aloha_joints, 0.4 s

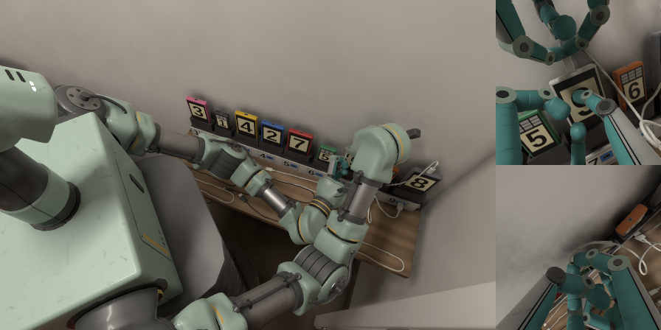R joints 52 1 -29 84 71 -116 -150, 640 9 1023, 41 38 -83, -55 -62 -56, 13, tips 0 27 99, 7 -3 140, -8 -3 140. L joints 43 -5 -82 65 -11 -117 -122, 619 1 962, 91 41 7, 39 -90 17, 10, tips 0 -1 147, 16 -10 108, -17 -10 108. Torso joints 448. Base. Camera 206 -245 1705, 17 45 -88, 90 -44 -5
[0.759, -0.089, -1.430, 1.134, -0.191, -2.045, -2.121, 0.07, 0.000, -0.001, 0.147, 0.016, -0.010, 0.108, -0.017, -0.010, 0.108, 0.904, 0.020, -0.500, 1.475, 1.238, -2.018, -2.624, 0.09, 0.000, 0.027, 0.099, 0.007, -0.003, 0.140, -0.008, -0.003, 0.140, 0.448, 0.000, 0.000, 0.000]

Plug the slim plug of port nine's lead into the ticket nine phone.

[0.761, -0.085, -1.428, 1.131, -0.190, -2.042, -2.119, 0.07, 0.000, 0.002, 0.148, 0.016, -0.010, 0.109, -0.016, -0.010, 0.108, 0.914, 0.016, -0.503, 1.467, 1.243, -2.024, -2.618, 0.00, 0.000, 0.028, 0.100, -0.002, 0.001, 0.137, 0.001, 0.000, 0.137, 0.448, 0.000, 0.000, 0.000]
